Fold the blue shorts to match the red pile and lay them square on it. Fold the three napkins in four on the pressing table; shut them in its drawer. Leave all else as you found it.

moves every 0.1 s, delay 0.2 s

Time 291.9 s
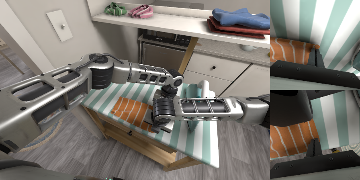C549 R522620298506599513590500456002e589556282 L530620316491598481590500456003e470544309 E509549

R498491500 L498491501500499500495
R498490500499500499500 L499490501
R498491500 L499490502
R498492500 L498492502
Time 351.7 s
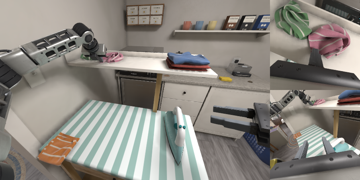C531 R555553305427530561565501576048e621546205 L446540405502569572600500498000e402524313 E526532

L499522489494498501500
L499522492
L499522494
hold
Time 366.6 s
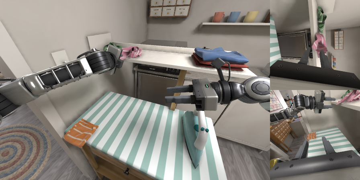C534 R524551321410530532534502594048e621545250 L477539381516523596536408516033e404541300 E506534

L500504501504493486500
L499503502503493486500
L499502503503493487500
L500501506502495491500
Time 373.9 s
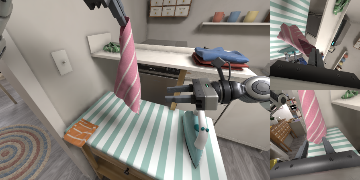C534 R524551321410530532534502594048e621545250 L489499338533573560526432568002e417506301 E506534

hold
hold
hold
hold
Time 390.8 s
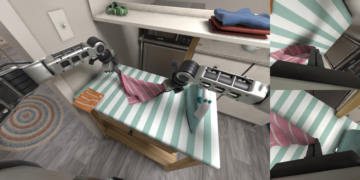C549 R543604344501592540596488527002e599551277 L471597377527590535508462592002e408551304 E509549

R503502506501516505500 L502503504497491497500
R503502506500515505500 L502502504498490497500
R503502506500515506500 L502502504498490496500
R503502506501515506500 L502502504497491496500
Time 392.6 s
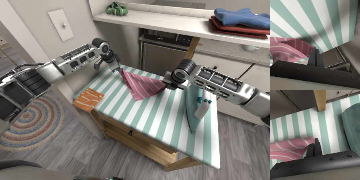C549 R547607352505591541592512462002e595557278 L473600382527589535464475590002e414554306 E509549

R507511502500500500517
R508498496
R508485492500500500503
R504474491e512487497
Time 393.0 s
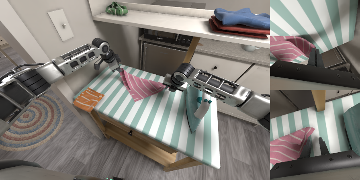C549 R549613354505591541592512462030e594559277 L473600382527589535465475590002e414554306 E509549

R499470490500500499503e509484501
R492477489500501497500e501491504
R485486488499503496503
R476490487499503495500
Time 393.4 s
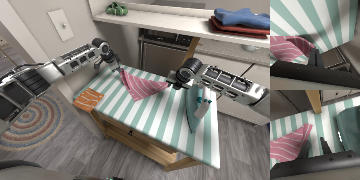C549 R551603350505591541592512462036e599554276 L473600382527589535465475590002e414554306 E509549

R469492487500503494500
R465495488500503495500
R465497491499503495504
R467500493
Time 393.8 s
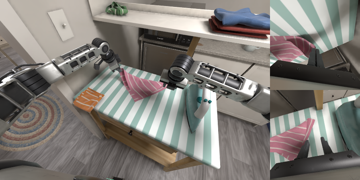C549 R541598344514590540591505458039e593554281 L473600382527589535465475590002e414554306 E509549

R469502495e475501512
R470506497500500499500e475502510
R470509498e474504509
R470512499
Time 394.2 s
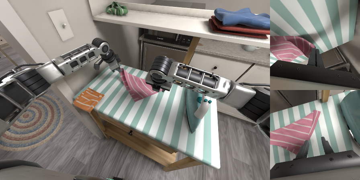C549 R526598341519590539590500456043e581555287 L473600382527589535465475590002e414554306 E509549

R473512500
R480510501
R486508501
R493505500
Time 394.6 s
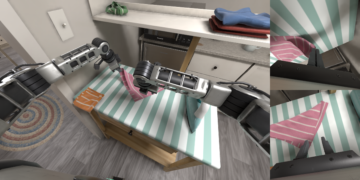C549 R514602340520590539590499455043e569557291 L473600382527589535465475590002e414554306 E509549

hold
R500500500
hold
hold
R500500501500497500500
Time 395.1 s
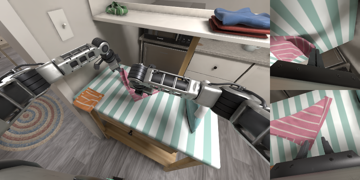C549 R510605341520590539590500456043e566558291 L473600382527589535465475590002e414554306 E509549

R500500501499494500500
R500500501498491500500
R499500502498488500500
R499501503498485500500
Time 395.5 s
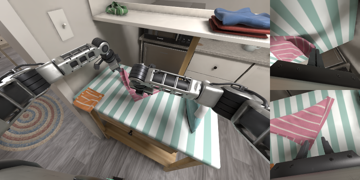C549 R510605341517590539592499461043e566558291 L473600382527589535465475590002e414554306 E509549

R499501503498484500500
R498501502498484500500
R499502502498485500500e509494500
R499502502498485500500
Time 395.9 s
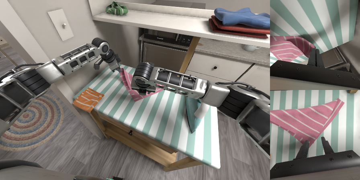C549 R509605342508591539599498483043e570557291 L473600382527589535465475590002e414554306 E509549

R499502503498484500500
R499503503497484500500
R499503503497484500500
R499504502498484500500
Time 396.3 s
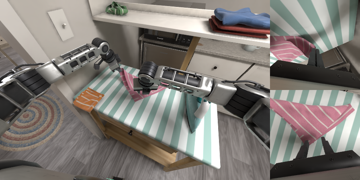C549 R509606343499593537600498507043e573555290 L473600382527589535465475590002e414554306 E509549

R499504502498484500500
R499505502498484500500
R499505503498484500500
R499505502498485500500
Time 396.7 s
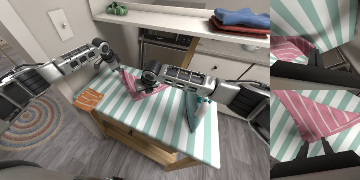C549 R508608344491594533595498532043e576554290 L473600382527589535465475590002e414554306 E509549

R499505502498485500497
R499506503498484500497
R499507503498485500500
R499511502498490500500
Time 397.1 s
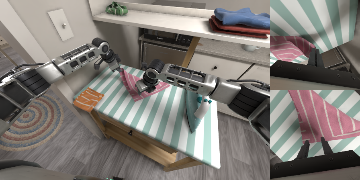C549 R508610345484595527584499554040e576554290 L473600382527589535465475590002e414554306 E509549

R499515502499495500500e495502501
R499515502500498500500
R500512502
R500508501
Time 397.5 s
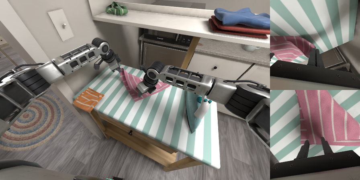C549 R507616346481596522577501564040e575555290 L473600382527589535465475590002e414554306 E509549

hold
R500500500
hold
hold
R501501501
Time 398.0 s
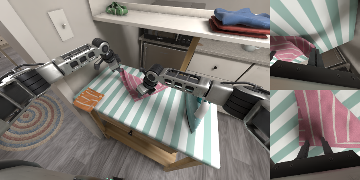C549 R507618347481596522576501564040e574556290 L473600382527589535465475590002e414554306 E509549

R502502503
R502503503
R500502501
R499502500
R499503501
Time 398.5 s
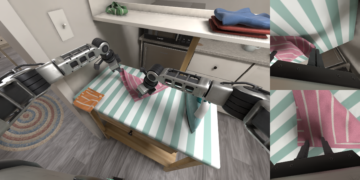C549 R508619348481596522577501564040e574557290 L473600382527589535465475590002e414554306 E509549

R500503501
R500503500500500500493
hold
hold
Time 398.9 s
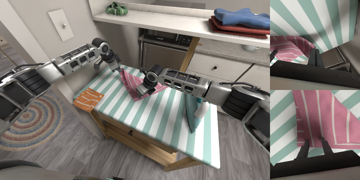C549 R508620348481595522577500564040e573557290 L473600382527589535465475590002e414554306 E509549

hold
R500504500499500500495
hold
R500503499500500500493
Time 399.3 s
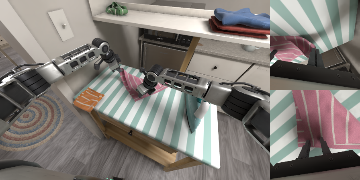C549 R508620348480595523577500564028e573557290 L473600382527589535465475590002e414554306 E509549

hold
R500503499499500500495
hold
R500504499499500499493
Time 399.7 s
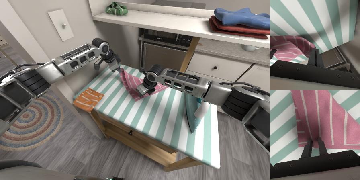C549 R508620348480595523577500564017e573557290 L473600382527589535465475590002e414554306 E509549

hold
R500503499500499500497
hold
R500503499499500500495
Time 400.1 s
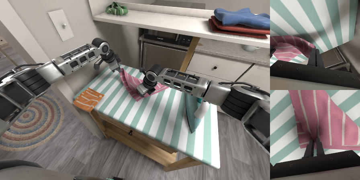C549 R508620348481596522577500564005e573557290 L473600382527589535465475590002e414554306 E509549

hold
hold
R500503499500500500500
hold
hold
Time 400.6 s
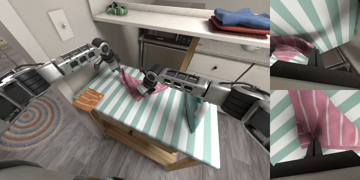C549 R508620348481596522576500565003e573557290 L473600382527589535465475590002e414554306 E509549

R500504499
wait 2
R500500499
R500496499
R500490499
R500485499
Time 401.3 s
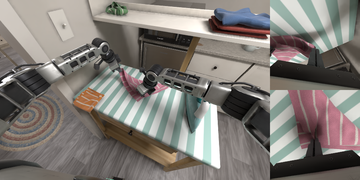C549 R508619348481596522576500565003e573557290 L473600382527589535465475590002e414554306 E509549

R500483499
R499482499
R499482499
R500483499
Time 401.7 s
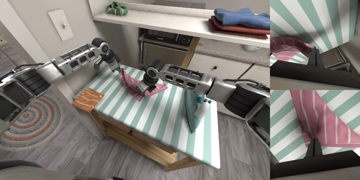C549 R507613347481596522576500565003e574555290 L473600382527589535465475590002e414554306 E509549

R500488499
R499492500
R499495500 L500500500
R500498500
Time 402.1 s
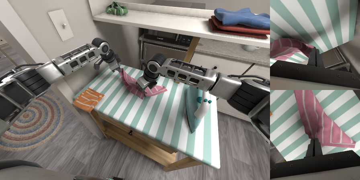C549 R507607347481596522576500565003e575552291 L473600382527589535465475590002e414554306 E509549

hold
hold
hold
R502503501
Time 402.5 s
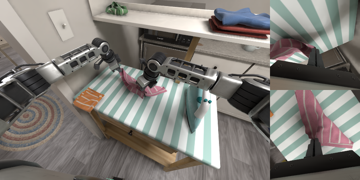C549 R507606347481596522576500565003e575551291 L473600382527589535465475590002e414554306 E509549

R504507503
R506511506
R508514507
R508517507
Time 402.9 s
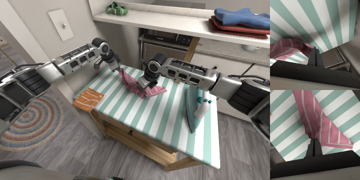C549 R508608348481596522576500565003e576552291 L473600382527589535465475590002e414554306 E509549

R509520507501500500510
R507519506501500500507
R505514504500500500527
hold
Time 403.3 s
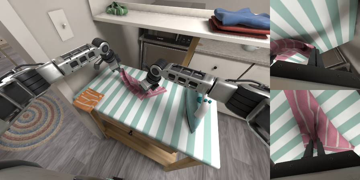C549 R512616351481596523576500565013e575555290 L473600382527589535465475590002e414554306 E509549

R500499500
R499491499
R498484499e503490503
R498483498
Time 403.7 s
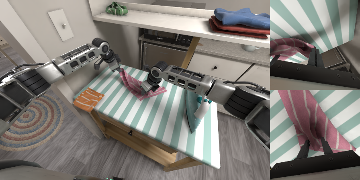C549 R513617352481596522576500565040e575556289 L473600382527589535465475590002e414554306 E509549

R498486498
R499492499
hold
hold
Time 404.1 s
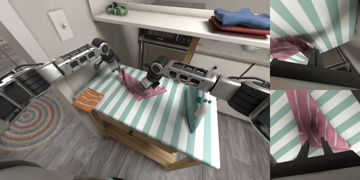C549 R512611351481595523576500565040e576553290 L473600382527589535465475590002e414554306 E509549

hold
R496500497500500500497
R492500494500501499494
R488500490
